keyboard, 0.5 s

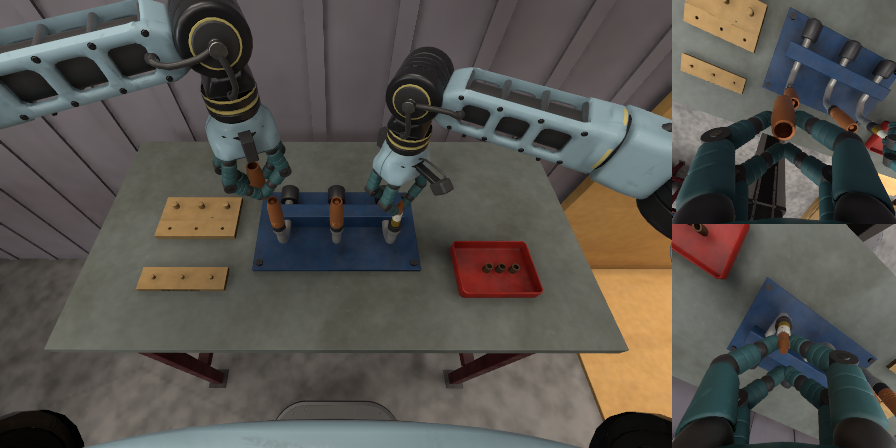R 101 452 346, 0 100 0, -82 0 -57, 5, tips 18 -11 130, 19 11 131, -19 5 128, -19 -5 128. L -115 370 313, 0 100 0, 92 0 38, 16, tips 19 15 131, 19 -17 130, -19 -5 127, -19 5 127. Base. Head 0 57. Camera 633, 0 84 55, 100 0 0

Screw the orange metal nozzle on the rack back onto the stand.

R> d11 w1 e32 x5 L> x14
